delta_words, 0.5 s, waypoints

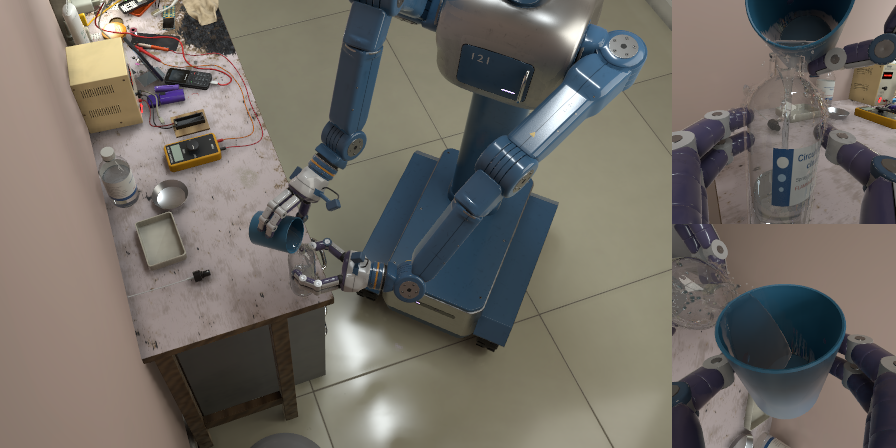R -113 1304 814, -59 55 -60, -39 -84 -38, 66, tips 0 -43 145, 12 41 147, -12 41 147. L -63 1396 791, -98 -6 17, 17 0 99, 50, tips 0 34 145, 12 -33 146, -12 -33 146. Camera 1507, 1 84 54, 100 -1 0

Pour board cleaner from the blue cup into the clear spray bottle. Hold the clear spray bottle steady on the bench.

R right 1 up 3 tipaway 1 tipleft 3 close 15t500522496i500482497m500483498 L right 0 tipaway 0 close 15t500480495i500514497m500514497
